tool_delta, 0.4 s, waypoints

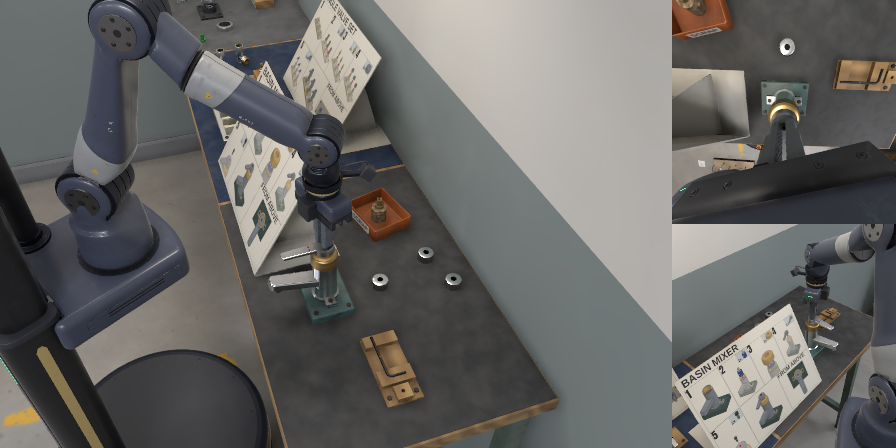R -27 815 813, 0 100 0, 60 0 -80, 9. Base. Camera 1870, 0 69 72, 100 1 0

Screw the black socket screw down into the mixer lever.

R500501500499500569510 B500500500
